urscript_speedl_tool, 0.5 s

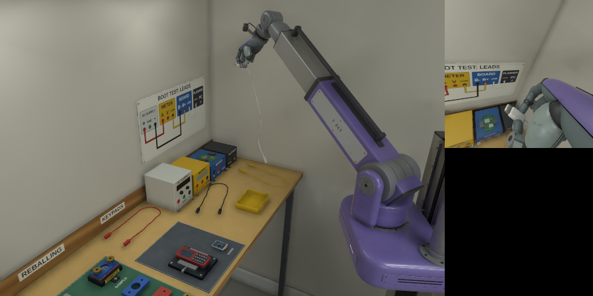R 73 318 1482, -29 94 -17, -34 7 94, 0, tips 18 35 103, 19 61 104, 7 32 70, -8 28 64, -17 31 56. Base. Camera 845, 0 41 91, 100 0 0

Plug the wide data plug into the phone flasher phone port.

speedl(in_tool([0.023, 0.012, 0.005, -0.02, 0.01, 0.06]), a=5)
rq_move(255)
set_thumb([0.000, 0.000, 0.000])
set_index([0.000, 0.000, 0.000])
set_middle([0.000, 0.000, 0.000])
set_ring([0.000, 0.000, 0.000])
set_little([0.000, 0.000, 0.000])
set_base([0.000, 0.000, 0.000])
